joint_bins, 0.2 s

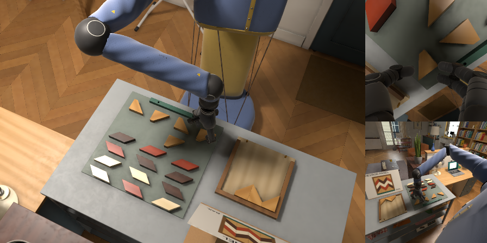R joints 94 26 -115 120 -68 -9 -30, 594 -59 56, 2 1 -100, -86 -51 -2, 49, tips 0 -36 159, 15 35 161, -15 35 161. Torso joints 803. Camera 1303 -52 1411, -48 -7 -88, -18 98 2

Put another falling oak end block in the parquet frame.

127 128 126 128 130 126 128 82 128 128 128 128 128 128 128 128 128 131
